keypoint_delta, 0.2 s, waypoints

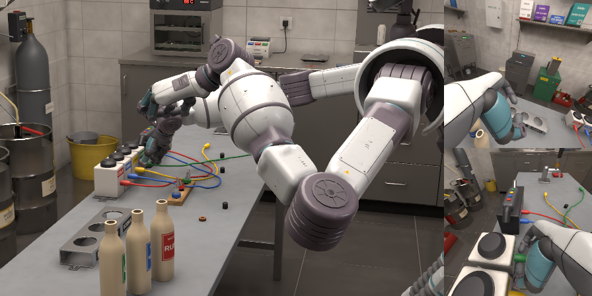R -260 746 2281, -51 86 -4, 34 24 91, 14, tips 19 33 132, 26 80 135, 9 54 83. L -138 407 1641, -22 77 60, 94 -1 35, 14, tips 24 -34 133, 26 -82 135, 9 -55 92. Base. Camera 1586, 0 28 96, 100 -1 0

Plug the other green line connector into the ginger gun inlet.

R500498500498499496502501504t504499501i500504500m500500508 L500500500496499498504499501t500500500i500500500m500500499 B500500500
